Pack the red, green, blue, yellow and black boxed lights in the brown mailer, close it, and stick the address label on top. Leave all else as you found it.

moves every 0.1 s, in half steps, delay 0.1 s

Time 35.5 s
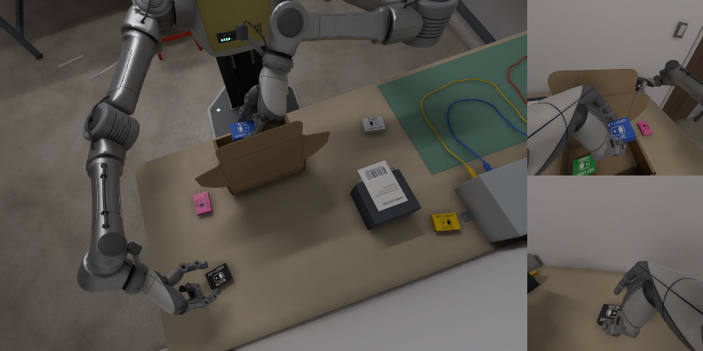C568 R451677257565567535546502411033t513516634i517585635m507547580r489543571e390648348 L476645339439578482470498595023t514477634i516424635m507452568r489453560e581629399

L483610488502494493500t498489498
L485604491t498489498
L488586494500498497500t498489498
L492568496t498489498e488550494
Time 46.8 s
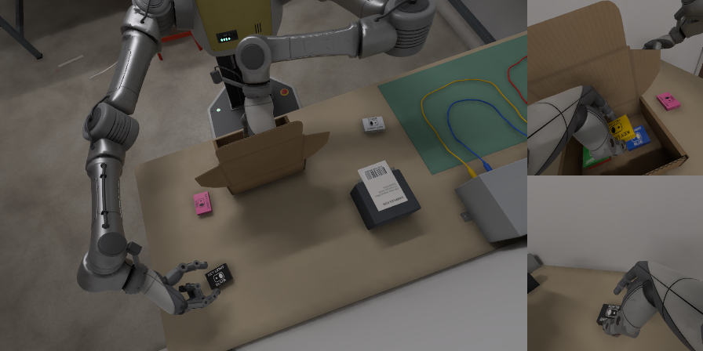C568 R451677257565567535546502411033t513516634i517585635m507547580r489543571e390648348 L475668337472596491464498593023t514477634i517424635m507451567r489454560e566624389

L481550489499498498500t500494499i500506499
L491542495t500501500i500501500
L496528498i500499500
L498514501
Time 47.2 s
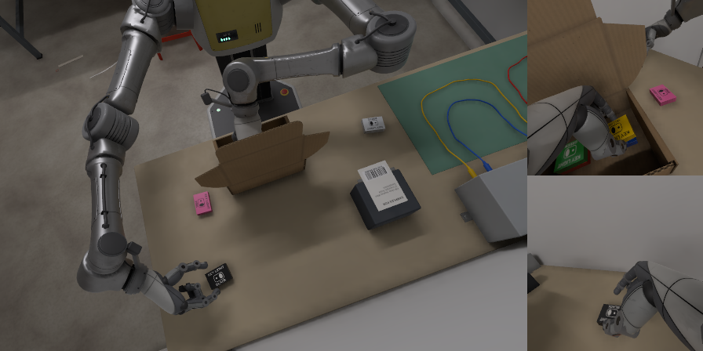C568 R451677257565567535546502411033t513516634i517585635m507547580r489543571e390648348 L469679334474596491463499593025t514478634i516424635m507451567r489454560e560630385

Lt500500499i500499500
Lt500501500i500499500
Lt499505500i500495500m500500501r500500501
Lt499506500i500492500m500501506r500502505
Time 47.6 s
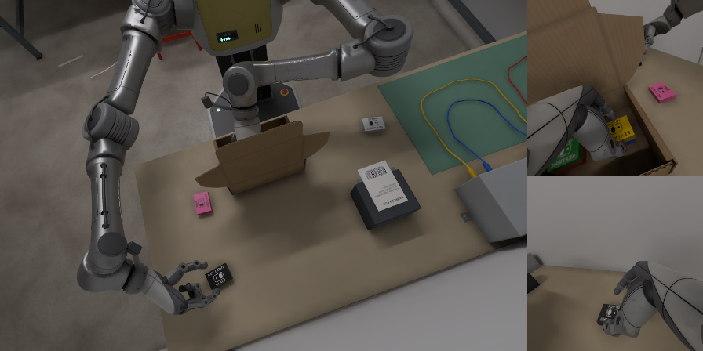C568 R451677257565567535546502411033t513516634i517585635m507547580r489543571e390648348 L469681334474596491463499593027t514480634i516422636m507451567r489454560e559632384

L504498502t499503500i500494500r500501506
L506498501m500500506r500501506
Lm500500506r500501506
L504498502m500501506
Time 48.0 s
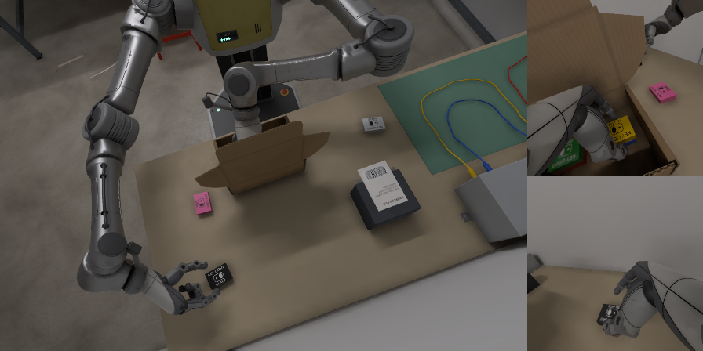C568 R451677257565567535546502411033t513516634i517585635m507547580r489543571e390648348 L469681334474596491463499593034t513484634i516415636m507452573r489455566e560632384

Lr500501503
hold
R502498506 L503496503m500500501r500500501
R508510509498500504500 L504484505
R517526515496500508500 L507468505t500501500i500499500
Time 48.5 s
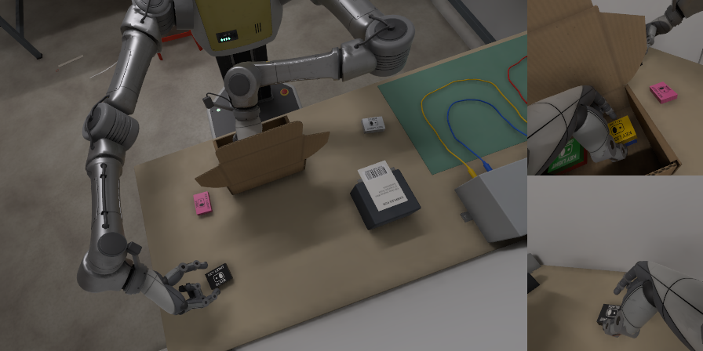C568 R451677257565567535546502411033t513516634i517585635m507547580r489543571e390648348 L469681334474596491463499593033t513484634i516415636m507453579r489456571e560632385

R518538516 L513448507498500504500t500503500i500496500
R513536513497500503500i500499500 L523434512498502507500
R506526508t501504500i500496500 L539420520494502512500e553468534
R504510505498500501500i500495500 L553410527492502519500e573472549
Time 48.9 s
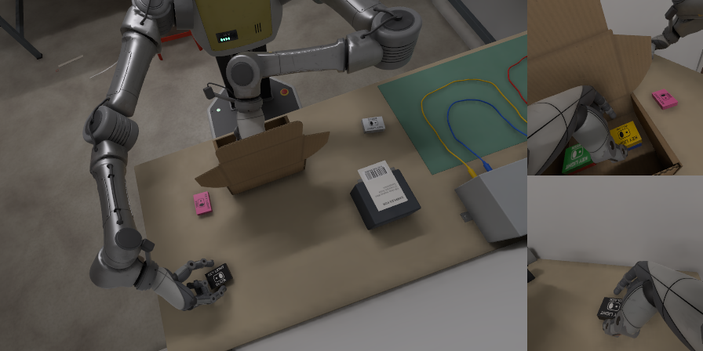C568 R454684259563570534546502411033t513516634i517585635m507547580r489543571e387652349 L472672335472595490464499593037t513486634i516412636m507453580r489456571e564628387

R502502506t501504500i500495500 L566408534490502526500e594486566
R502500506t501503500i500495500 L575416539488504533500e607506581
R501502504t501503500i500495500 L583424539488504536500e613516596
Rt501503500i500495500 L587432538487504538500e607524607
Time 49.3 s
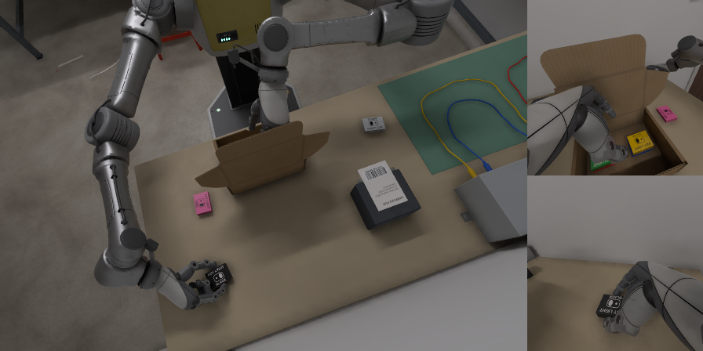C568 R454686259562571534546502411026t514521634i517579635m507547580r489543571e387654349 L484654341456588484465500594038t512487634i516411636m507453580r489456571e582624400

R500484503t500501500i500499500 L592438531487504538500e600528617
R498462504t500505499i500496499m500500499r500500499 L600444525486506537500e594532630
R494450502t501509498i501491498m500500496r500500497 L608452513488508533500e578524632
R489452499t501511498i501489498 L614460501488510530500e562516628
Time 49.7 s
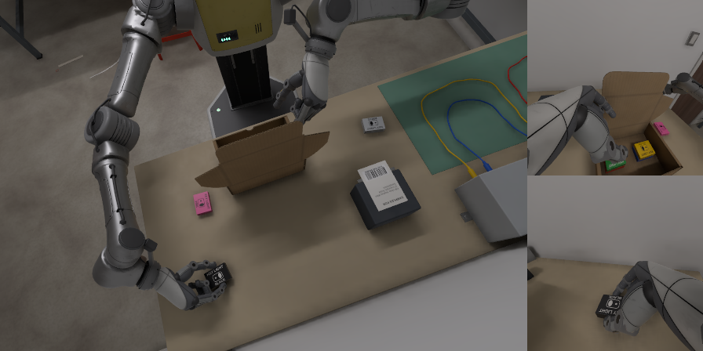C568 R454683259562571534546502411025t514522634i517577636m507547580r489543571e387652349 L501640346434572478468500595038t512487634i516411636m507453580r489456571e602628424

R490468498t500510498m500500496r500500497 L611470485490512523500e541504605
R494486499t500511499i501488498m500500497r500500497 L607480473493512516500
Rt500511499m500500497r500500497 L587486471496510511500
Rt500511498m500500497r500501497 L562490475497508505500
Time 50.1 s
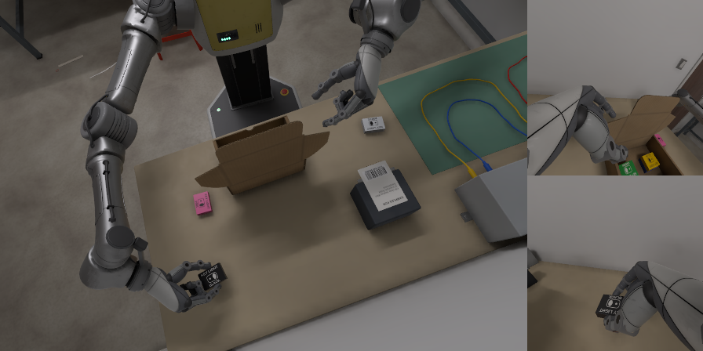C568 R453677258562571534546502411023t514523634i517576635m507547575r489543568e388648349 L521634345422559479475502597038t512487634i516411636m507453580r489456571e612629446

R499498506t500512498i501489498m500500497r500501497 L533494486
Rt500512498m500500497r500501497
Rt500512498m500500497r500501497 L500498503500500500500
Rt500511498m500501497
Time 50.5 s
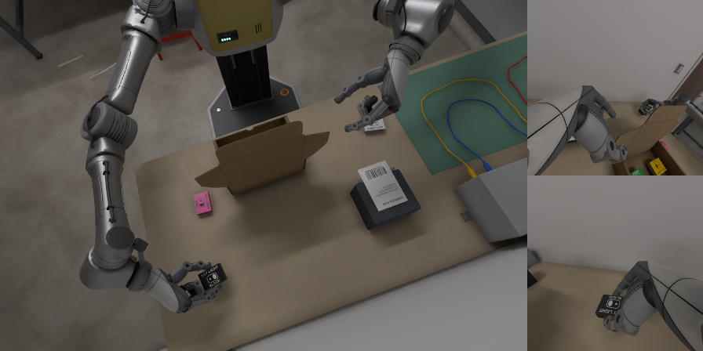C568 R453677258562571534546502411023t514523634i516576636m507547571r489544563e388648349 L532632341419556482480502598038t512487634i516411636m507453580r489456571e613629449

Rt500511498r500501498
Rt500511498r500502499
Rt500511498m500501499
R497498503t500511498
Rt500511498 L496500501
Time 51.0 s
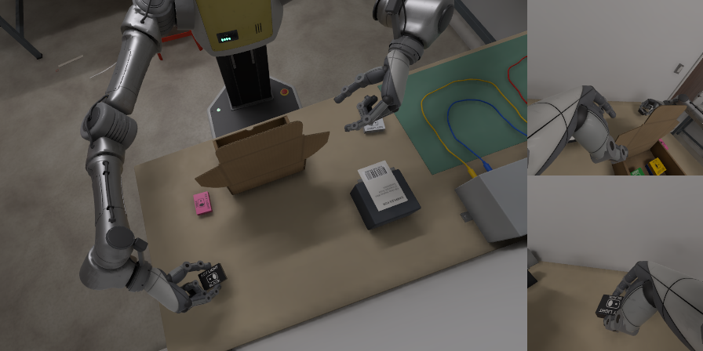C568 R453677258562571534546502411024t514523634i516576636m507549568r489547560e388648349 L532632341419556482480502598038t512487634i516411636m507453580r489456571e613629449

R497498503t500511498
Rt500511498
Rt500511498
Rt500511498
R496494511t500511498i502489497
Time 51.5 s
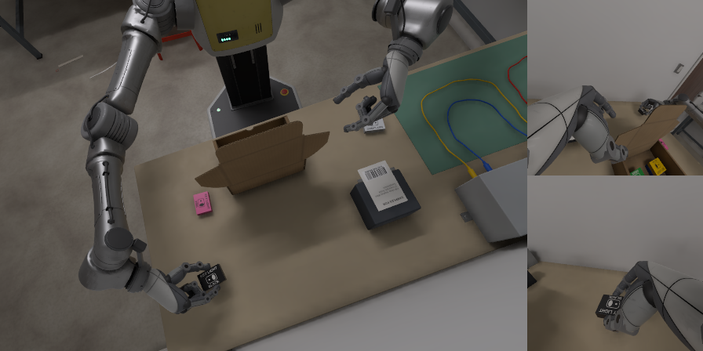C568 R452677258562571534546502411024t514523634i516576636m507549567r489547560e389648349 L532632340419556482480502598038t512487634i516411636m507453580r489456571e613629449

R487490528502498499500t500511498
R476486553502496496500t500511498e422514522
R466480576504494492500t500511498e398516533
R459476592505492491500t500511498e390512545
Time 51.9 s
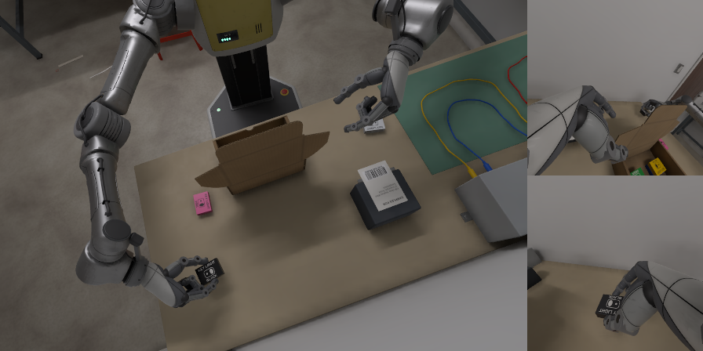C568 R450675262562570535547502412024t514523634i517576635m507549567r489547560e380650351 L532633340419556482480502598038t512487634i516411636m507453580r489456571e613629449

R458474601505492491500t500511498
R459472602505492491500t500512498
R460472604508490491500t500512498
R463472604508490491500t500512498
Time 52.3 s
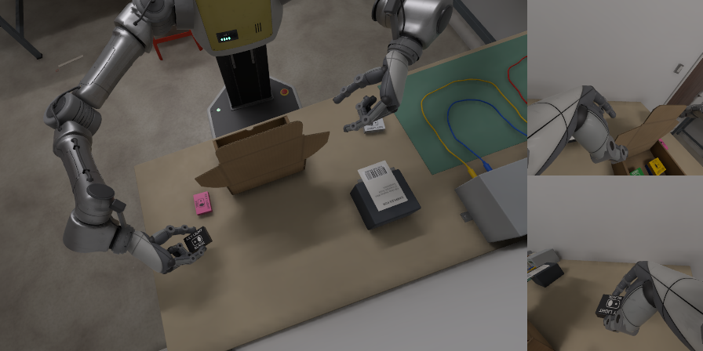C568 R443671282565565539551501414024t514523634i517576635m507549567r489547560e356651361 L532632341419556482480502598038t512487634i516411636m507453580r489456571e613629449

R466472604508492491500t500511498e427490556
R472472605507494492500t500511498e430478559
R479470607507496492500t500511498
R493470609507500492500t500512498
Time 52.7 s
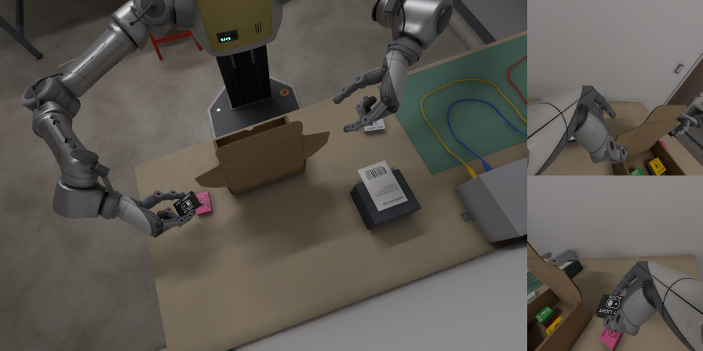C568 R436665303566560545555502417024t514523634i517576635m507549567r489547560e340649374 L532632340419556482480502598038t512487634i516411636m507453580r489456571e613629449

R513470605505506493500t500512498
R539474597502510496500t500512498
R567482583500514500500t500511498
R585490567498516504500t500511498
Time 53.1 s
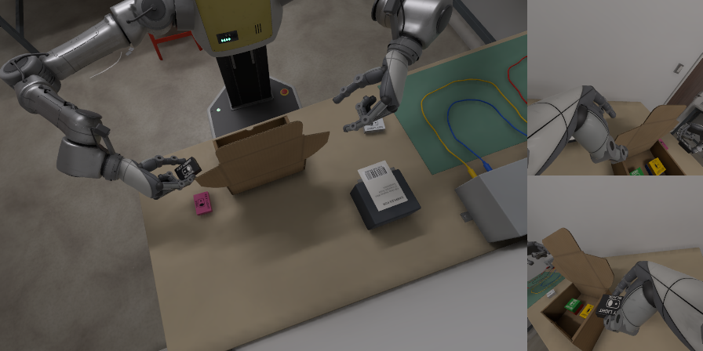C568 R438660324570556544552502414024t514523634i517576635m507549567r489547560e329641387 L531632341419556482480502598038t512487634i516411636m507453580r489456571e613629449

R596496556498516507500t500512498
R605502547496514508500t500512498
R609506536495512509500t500512498
R609512527495512509500t500512498
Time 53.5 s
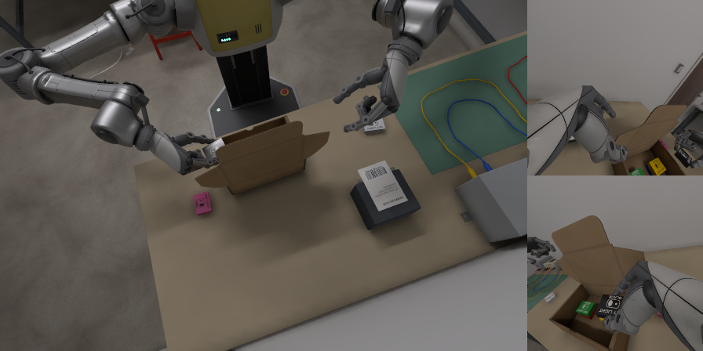C568 R457659335571561535542503409024t514523634i517576635m507549567r489547560e332637383 L532632341419556482480502598038t512487634i516411636m507453580r489456571e613629449

R607518521495512509500t500512498
R604526521495512509500t500512498
R596538520495510509500t500512498
R578544517495508507500t500512498
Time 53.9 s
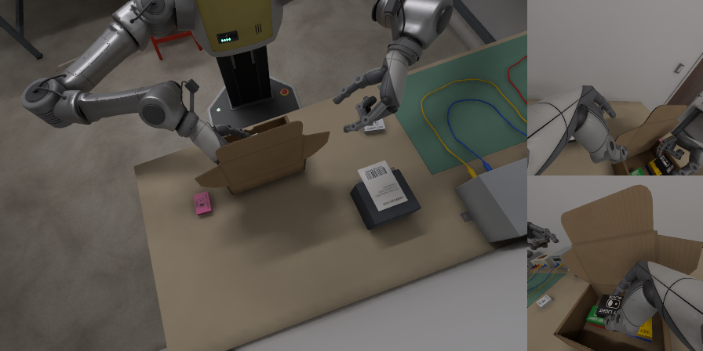C568 R479664339569567528535503406024t514523634i517576635m507549567r489547560e349648366 L532632340419556482480502598038t512487634i516411636m507453580r489456571e613629449

R554544513497504505500t500512498
R533542509t500507499i501494499
R518538506498502501500t500501500i500499500
R509530505t500499500i500501500
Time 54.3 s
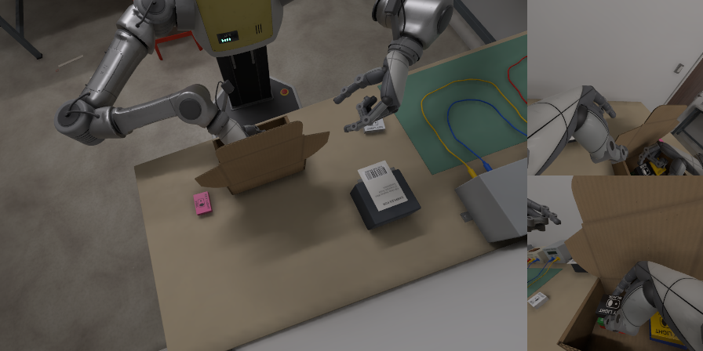C568 R491672342567571524532502405024t514523634i517576635m507549567r489547560e363658359 L532632340419556482480502598038t512487634i516411636m507453580r489456571e613629449

R503516503
Rt500499500i500501500
R498498501t500499500
Rt499496500i500504500
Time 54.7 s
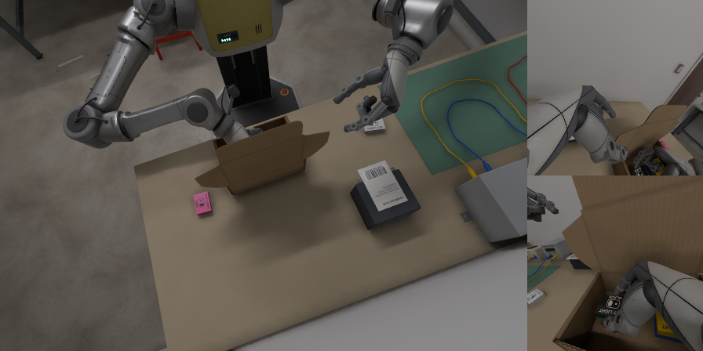C568 R493677342567571523531502405027t514521634i517578635m507549567r489547560e364662358 L532632341419556482480502598038t512487634i516411636m507453580r489456571e613629449

Ri500505500m500499505r500498504
Rm500499506r500497507
R497498500t500499500i499503500m500500506r500497507
Rm500500506r500499506
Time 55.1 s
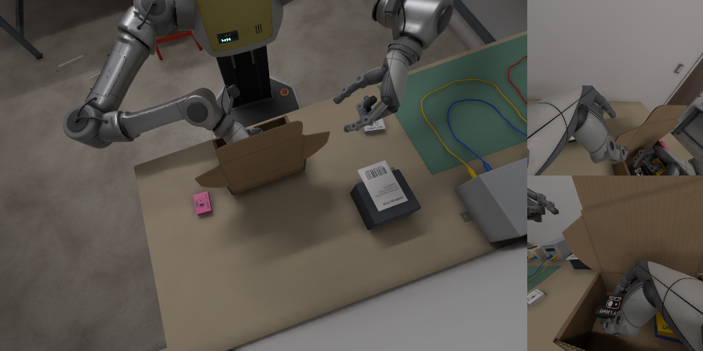C568 R493677342567571523531502405032t513517634i517582635m507548571r489545564e364662358 L532632341419556482480502598038t512487634i516411636m507453580r489456571e613629449

Rm500500506r500500504
R498500501m500499505
hold
R498498501r500500501
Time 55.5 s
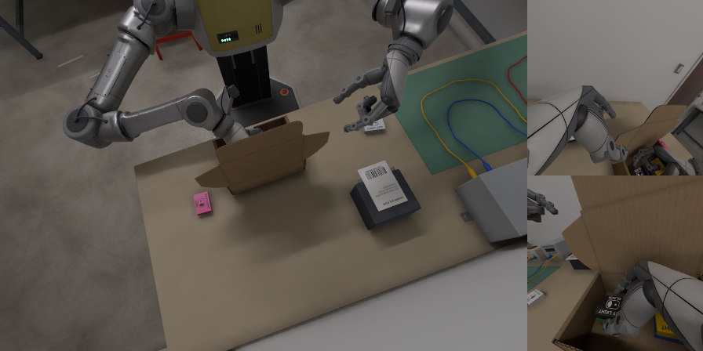C568 R493677342567571523531502405033t513517634i516584635m507548578r489544570e364662358 L532632341419556482480502598038t512487634i516411636m507453580r489456571e613629449

R497486500
R492470499m500500501
R486450498
R479436496498500501500t500501500i500499500e483438501
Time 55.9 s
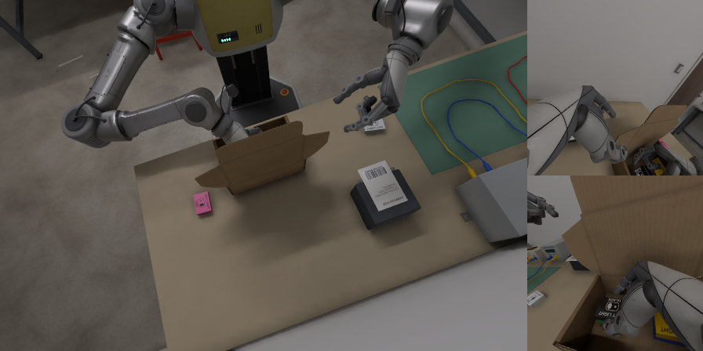C568 R493676342567571523531502405033t513517634i516584635m507547580r489544571e364660358 L532632341419556482480502598038t512487634i516411636m507453580r489456571e613629449

R459434494498502507500t501505500i500495500e475424507
R440438492496504514500t501508500i500492500e460418517
R437452495495506517500t502510500i500495500
R448466496496504514500t501504500i500495500
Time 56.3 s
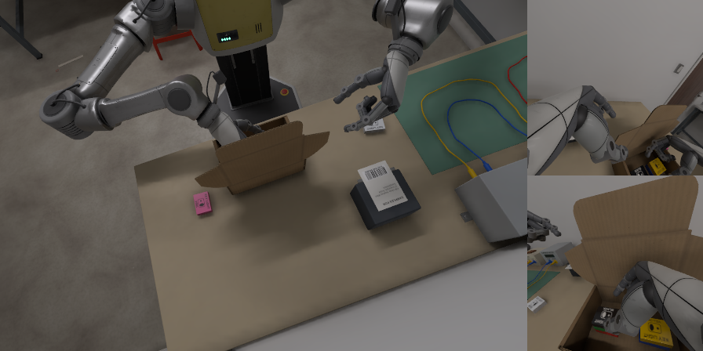C568 R485663340564574521529502404027t514521634i516580635m507547580r489544571e358646360 L532633341419556482480502598038t512487634i516411636m507453580r489456571e613629449

R470482498498502510500t500503500i500495500
Ri500498500
R497498500t501507499i501494499m500500498r500500498 L498498501
Rt500502500i500499500m499500500r501500500
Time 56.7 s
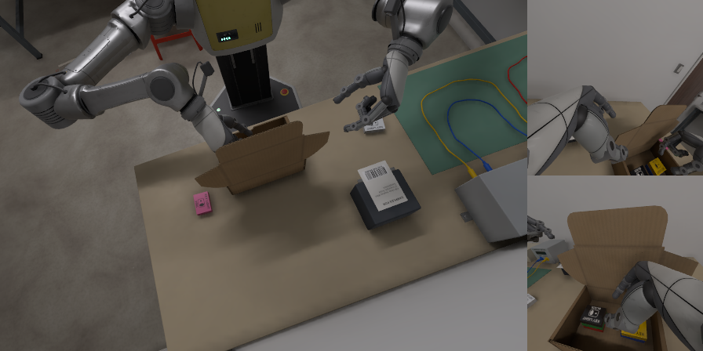C568 R478658339559579518527502404018t515526634i516574635m507547580r489544571e354639363 L532632341419556482480502598038t512487634i516411636m507453580r489456571e613629449

Rt500502500i500497500
Rt500498500i500501500r500500501 B495496502
Rt500499500 B485487506
B473476511
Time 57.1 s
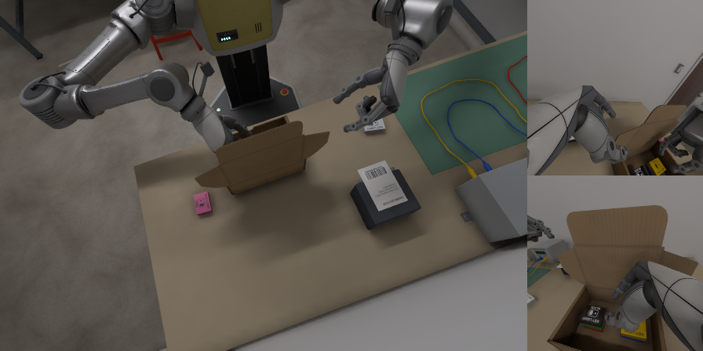C568 R478659339559579518527502404014t515529634i517572635m506547580r490544571e353639363 L532633341419556482480502598038t512487634i516411636m507453580r489456571e612629449

Ri499500500 B464467515
B458462517
B457461517
B460464516
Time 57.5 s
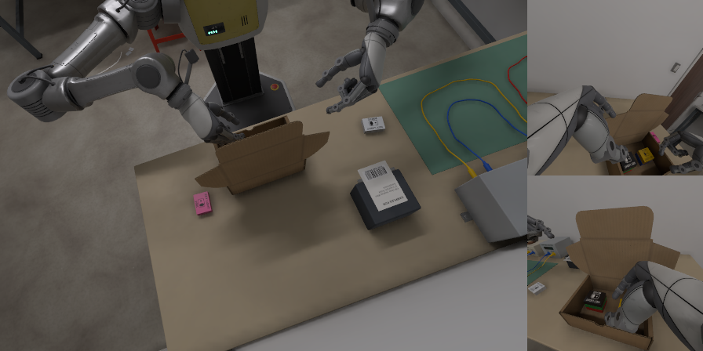C568 R467658350558579520531502405016t515528634i516573635m506547580r489544571e342638369 L521632354420556479476503597038t512487634i516411636m507453580r489456571e598628465

B467470514
B477479510
R503500500 B489490504
hold
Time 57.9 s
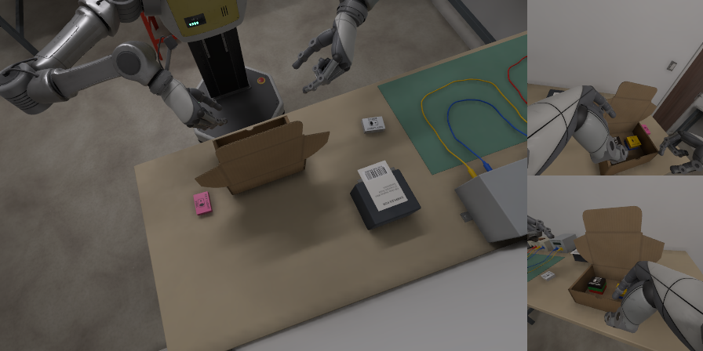C568 R456658361557579522535502406016t515528634i516573635m506547580r489544571e332639375 L510632367421556475472503596038t512487634i516411636m507453580r489456571e583629481

hold
hold
hold
hold
